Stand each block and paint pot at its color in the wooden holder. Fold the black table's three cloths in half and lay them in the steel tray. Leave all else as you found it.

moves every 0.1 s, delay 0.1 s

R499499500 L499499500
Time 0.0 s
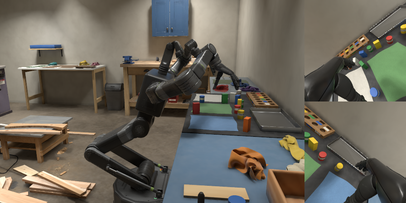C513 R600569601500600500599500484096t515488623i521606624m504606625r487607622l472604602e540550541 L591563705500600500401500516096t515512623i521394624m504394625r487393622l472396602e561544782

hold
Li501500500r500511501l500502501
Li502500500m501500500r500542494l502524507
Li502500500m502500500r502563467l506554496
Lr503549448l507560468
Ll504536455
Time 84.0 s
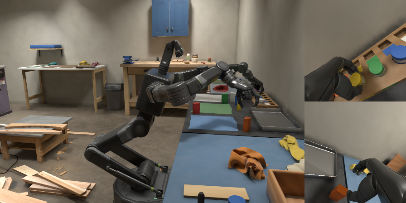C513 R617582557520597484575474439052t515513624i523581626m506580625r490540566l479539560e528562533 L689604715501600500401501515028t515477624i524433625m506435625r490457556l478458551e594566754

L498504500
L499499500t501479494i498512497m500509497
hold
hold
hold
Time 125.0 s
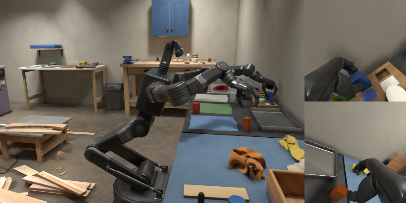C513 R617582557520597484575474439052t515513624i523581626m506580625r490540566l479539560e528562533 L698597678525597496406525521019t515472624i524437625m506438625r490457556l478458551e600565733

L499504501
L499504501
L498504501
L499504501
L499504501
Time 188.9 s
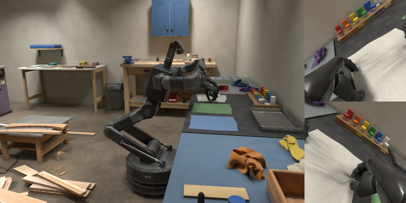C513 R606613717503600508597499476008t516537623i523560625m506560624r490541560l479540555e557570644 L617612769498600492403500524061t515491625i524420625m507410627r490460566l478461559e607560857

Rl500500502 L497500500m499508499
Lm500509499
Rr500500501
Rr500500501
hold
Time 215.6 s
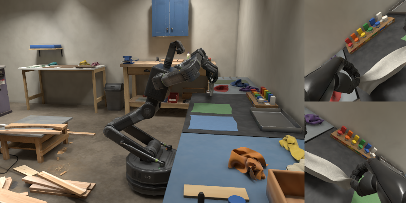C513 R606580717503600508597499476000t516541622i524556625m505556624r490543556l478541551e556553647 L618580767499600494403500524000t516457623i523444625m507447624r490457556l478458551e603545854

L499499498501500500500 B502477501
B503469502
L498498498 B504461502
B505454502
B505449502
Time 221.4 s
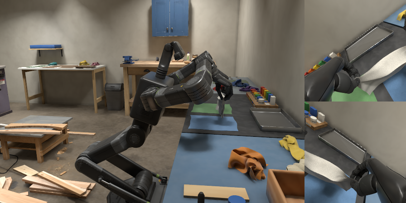C513 R593579582503600508598499481000t516541622i524556625m505556624r490543556l478541551e546553509 L603580632499600495402500519000t516457623i523444625m507447624r490457556l478458551e583545718

R528495493499500497500 L528494493499500496500
R533495492499500496500 L533494492499500496500
R536494492499500495500 L535493492499500495500
R536494491499500494500 L536493491499500495500e506502490
R536493491499500494500 L537493492499500494500e505501491
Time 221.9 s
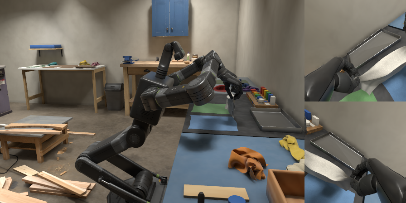C513 R608577578508599507598493481000t516541622i524556625m505556624r490543556l478541551e549555510 L618577629505600494402506519000t516457623i523444625m507447624r490457556l478458551e586547714

R536494491499500495500 L537493491499500494500
R536495492499500495500 L536494492499500495500
R537496492499500495500 L536495492499500495500
R537497492499500495500 L536497492498500495500
R537498492499500495500 L537498492498500495500e507505488
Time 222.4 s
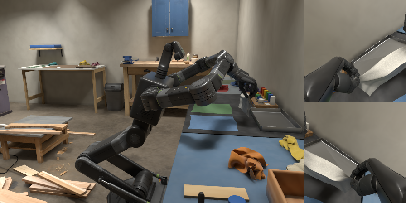C513 R626575574516599505597485481000t516541622i524556625m505557624r490543556l478541551e553557514 L636575625513599493403514519000t516457623i523444625m507447624r490457556l478458551e589548708

R536499493500500495500 L537498493499500496500e507503486
R537499493500500495500 L537498493499500496500e507502484
R537498492499501495500 L537499492499500496500
R537499492499501496500 L537499492499499495500
R537498493499500496500 L537499493499499495500
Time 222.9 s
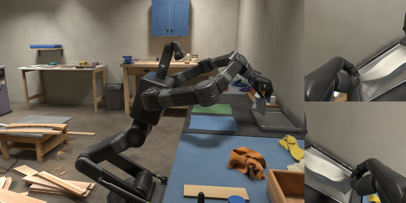C513 R643575571522598505596480482000t516541622i524556625m505557624r490543556l478541551e557559517 L653575621518598491404519519000t516457623i523444625m507447624r490457556l478458551e591549703

R536499493499500496500 L536499493499500495500
R537499493499500495500 L537499493499500496500
R537499492499500495500 L537498492499500496500
R537499492499500495500 L537499492499500495500e506505474
R536502492499500495500 L536501493499500495500
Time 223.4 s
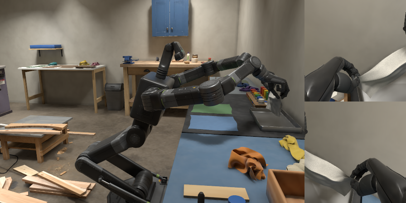C513 R663575567528596503595473482000t516541622i524556625m505557624r490543556l478541551e565560527 L673575617524597490405526518000t516457623i523444625m507447624r490457556l478458551e595553691

R533506494499500495500 L533506494499500495500
R524514496500500495500 L524515496499500495500
R513520498500500495500 L514521497499500495500
R505519499 L505519499
R501513499 L501512500499500498500
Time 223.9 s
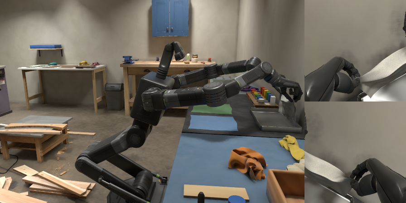C513 R676581564534594502593467482000t516541622i524556625m505557624r490543556l478541551e568565530 L686581615531594489407533518000t516457623i523444625m507447624r490457556l478458551e597558685

R499505500500500499500
hold
R499499501 L499499500
hold
hold
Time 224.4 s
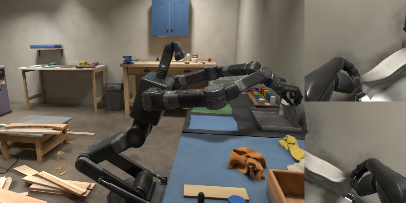C513 R676584564535593502592465482000t516541622i524556625m505557624r490543556l478541551e568566530 L686584615532594489408534518000t516457623i523444625m507447624r490457556l478458551e598559686

hold
hold
hold
hold
hold
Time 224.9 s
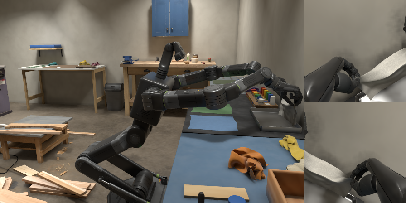C513 R676584564535593502592466482000t516541622i524556625m505557624r490543556l478541551e568566530 L686584615532594489408534518000t516457623i523444625m507447624r490457556l478458551e598559686

hold
hold
L498499501
hold
hold
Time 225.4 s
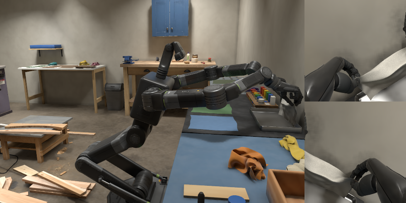C513 R676584564535593502592466482000t516541622i524556625m505557624r490543556l478541551e568566530 L686584615532594489408534518000t516457623i523444625m507447624r490457556l478458551e598559686

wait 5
R499501500 L499501500
R498504500 L499503500
R497507501499500499500 L497507501500500499500
R495509501 L494509501
R491509502499500498500 L490509502500500498500
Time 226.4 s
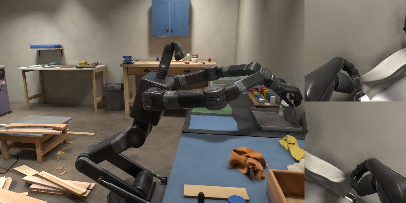C513 R676586564536593502592465482000t516541622i524556625m505557624r490543556l478541551e568567529 L686586615533594489408534518000t516457623i523444625m507447624r490457556l478458551e598560688

R487507502500500498500 L487507503499500498500e499501511
R484505503500500497500 L485506503499500497500
R484504503500500497500 L484505504499500497500
R484506504499500497500 L484506503500500497500
R485507503499500498500 L486507504500500498500
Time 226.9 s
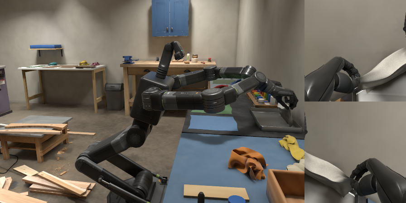C513 R670589565540592501590461482000t516541622i524556625m505557624r490543556l478541551e564569523 L680589616537592488409538518000t516457623i523444625m507447624r490457556l478458551e597561694

R485507503499500498500 L486506503499500498500
R485507503500500498500 L485506503499500498500
R485507504500500497500 L485507503499500497500
R486507503500500497500 L486508503
R487508503 L486509503500500498500
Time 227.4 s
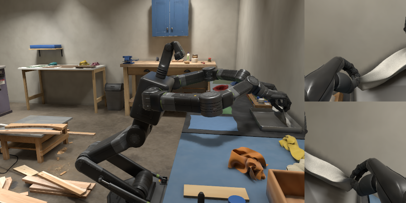C513 R664593567544590501589457483000t516541622i524556625m505557624r490543556l478541551e561572518 L674593617540590487411542517000t516457623i523444625m507447624r490457556l478458551e596563700

R487509502499500498500 L487508502500500498500e499503507
R487509503499500498500 L487509502500500497500e499504507
R488510503499500497500 L488509503499500497500e499505507
R488509503 L488510503
R488511503500500498500 L488511503500500498500
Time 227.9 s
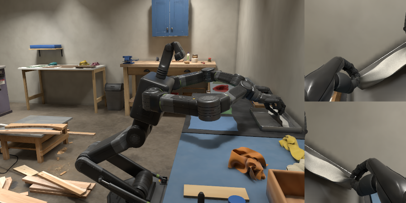C513 R659597568547588500587454483000t516542622i524556625m505557624r490543556l478541551e559575515 L669597618544589486413546517000t516457623i523444625m507447624r490457556l478458551e595565703

R488511502500500498500 L489511502500500498500
R489511502499500497500 L489511502500500497500
R489511502499500497500 L489511502499500497500
R490511503499500497500 L489511503499500497500
R491511502500500497500 L490511503499500497500
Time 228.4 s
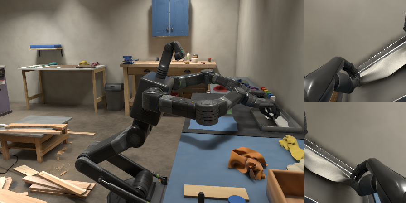C513 R654603569551586499585450483000t516542622i524556625m505557624r490543556l478541551e556579513 L664603619547587486415549517000t516457623i523444625m507447624r490457556l478458551e595569706

R492509502500500497500e497505497 L492509502
R493506501t502519492 L494506501500500498500
R495503501499500499500 L496503500
Rm500489495 L497502500500500499500
hold
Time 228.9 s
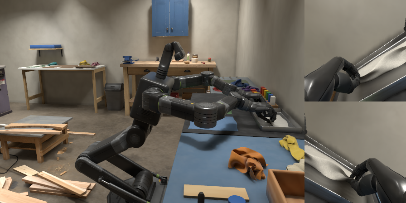C513 R651607569554584498583447483000t516542622i524557625m505557624r490543556l478541551e555581511 L661607620550585485416552516000t516457623i523444625m507447624r490457556l478458551e595572708

hold
Ri497488495
Rt502520491
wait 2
R499499500500500499500 L498499501
R498500501
R496502501 L496501501500500499500
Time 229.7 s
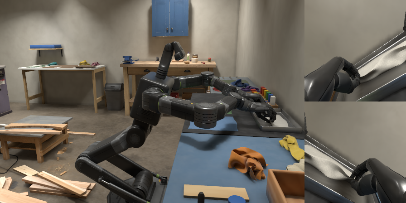C513 R650608569554584498583446484000t516542622i523557625m505557625r490543556l478541551e555581511 L660607620551585485417553516000t516457623i523444625m507447624r490457556l478458551e595572708

R495502501500500499500 L496502501
R495502500 L495503501499500499500
R496502501500500499500 L496502501499500499500
R497501501 L496501501e500499500
R497500501
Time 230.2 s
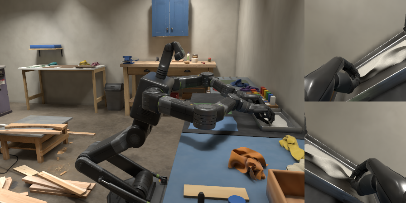C513 R649609570555583498582445484000t516542622i523557625m505557625r490543556l478541551e554583511 L659609620552584485417554516000t516457623i523444625m507447624r490457556l478458551e595574709

R498499500 L499499501
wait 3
Rt502519492 Li499510496
Rt501511495i499493497m500494496r500499502l500499501 Lt501490496i500505498m499502498r500501502l500500501
Rt500497500i500503499m501503499r500499503l501498505 Lt499505500i500496500m500493501r500501504l501502505
Rt499486501i500509500m501509500r500498508l501497506 Lt499515501i500490500m500488501r500503507
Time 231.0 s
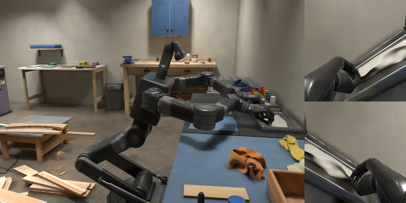C513 R649609570555583498582445484000t516542622i523557625m505557624r490542557l478541551e554583510 L659609620552584485417554516000t517457623i524444625m506446624r490458557l478459552e594573709

Rt499484502i500510501m501510501r500499505l501499506 Lt498517502i500489501m500488502r500502507l501502506
Rm500507501 Lt499512502i500493501
Rt500495501r500500502l500501503 Lt500504500l500500502
Rt500496501m500500501l500500502 Lt500502500r500500502l500500501
Rm500499500r500500502 L498499500l500500501
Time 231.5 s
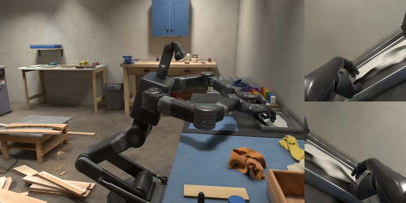C513 R649609570555583498582445484023t515529624i523567626m506567626r490541564l478539560e554583511 L659609620552584485417554516023t515471624i523433626m506433626r490460566l479461559e594573709

Rt500496501 Lt500503501
Rt499496501r500499501 Lt500504501
Rt499495501r500499501
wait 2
R496497501t500495500m500501500 L496496501t500505501
R494493502t500494500i500501500m500502500 L494492501t500506501i500499500m500499500
R490487502 L490486502t500506500
R488482502500500501500t500494500i500502500m500502500 L488482502500500501500i500499500
